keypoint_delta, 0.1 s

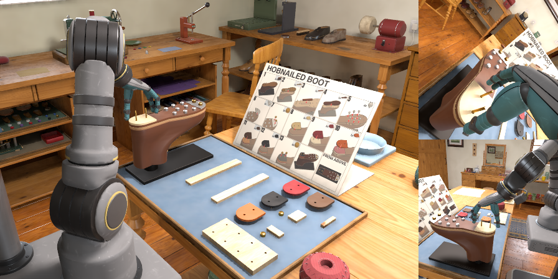R -194 405 1018, 2 100 -2, 77 0 63, 74, tips 13 -3 105, 18 82 106, 3 84 106. Base. Camera 609, 0 43 90, 100 1 0

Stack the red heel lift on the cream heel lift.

R529471492496500498503500504t500499499i500501500m500500500 B500500500
